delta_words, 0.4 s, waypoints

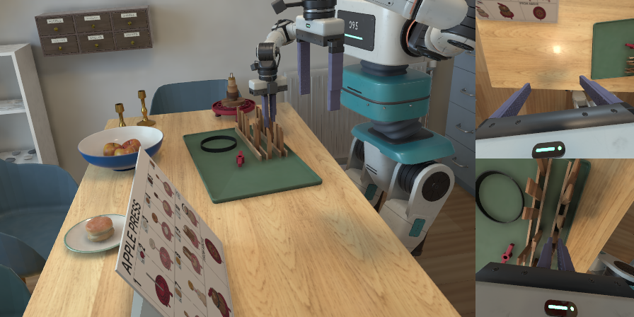R 81 553 1578, 0 100 0, 93 0 36, 13. L 158 284 971, 0 100 0, -30 0 95, 128. Base. Camera 640, -3 40 92, 100 6 0

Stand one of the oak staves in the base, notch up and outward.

R up 12 ccw 1 close 13 L right 0 B500500500
